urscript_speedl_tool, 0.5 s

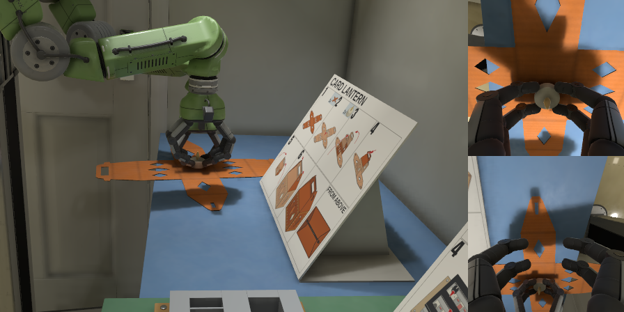R -52 355 1031, 0 100 0, -97 0 -23, 48, tips 18 -32 131, 18 32 130, -18 32 131, -18 -32 131. L -68 422 1190, 0 100 0, 97 0 23, 20, tips 19 19 130, 18 -17 131, -18 -15 131, -18 18 131. Base. Camera 436, 2 31 95, 100 -6 0

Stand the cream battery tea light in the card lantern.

speedl(in_tool([0.000, 0.000, 0.000, 0.00, 0.00, 0.00]), a=5) # right
rq_move(156) # right
set_thumb([0.000, 0.000, 0.000]) # right
set_index([0.000, 0.000, 0.000]) # right
set_middle([0.000, 0.000, 0.000]) # right
set_ring([0.000, 0.000, 0.000]) # right
speedl(in_tool([-0.002, -0.001, 0.014, 0.00, 0.00, 0.00]), a=5) # left
rq_move(245) # left
set_thumb([0.001, 0.014, 0.009]) # left
set_index([0.000, -0.022, 0.016]) # left
set_middle([0.000, -0.023, 0.018]) # left
set_ring([0.000, 0.024, 0.014]) # left
set_base([0.000, 0.000, 0.000])
